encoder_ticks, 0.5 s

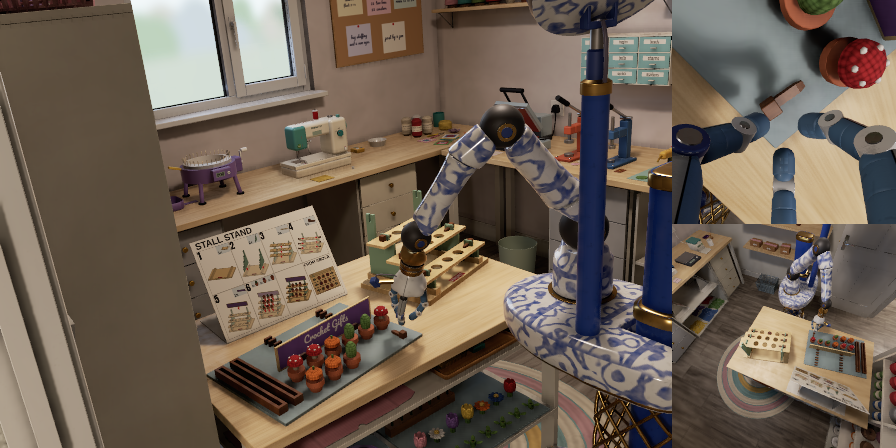R joints -66 30 -13 118 -14 23 125, 351 341 874, 27 0 -96, 52 -84 15, 25, tips 0 -21 146, 18 10 146, -17 10 147. Torso joints 536. Base. Camera -791 1256 1661, 79 -51 -33, -57 -82 -10
1295,2392,1895,3395,1888,2312,3474,25,0,-21,146,18,10,146,-17,10,147,536,0,0,2048

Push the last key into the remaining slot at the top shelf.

1293,2426,1898,3390,1890,2275,3478,25,0,-21,146,18,11,146,-17,10,147,536,0,0,2048
